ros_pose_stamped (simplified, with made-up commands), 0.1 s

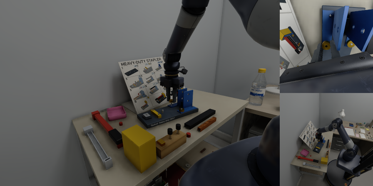R 569 -91 61, 0 0 -100, -92 -40 0, 23. Camera 24 268 318, 90 -31 -31, -35 -93 -8
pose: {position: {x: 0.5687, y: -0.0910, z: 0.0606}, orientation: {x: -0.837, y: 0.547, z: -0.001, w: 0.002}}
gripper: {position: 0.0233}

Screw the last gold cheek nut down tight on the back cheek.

pose: {position: {x: 0.5687, y: -0.0907, z: 0.0548}, orientation: {x: -0.837, y: 0.547, z: -0.001, w: 0.002}}
gripper: {position: 0.0004}
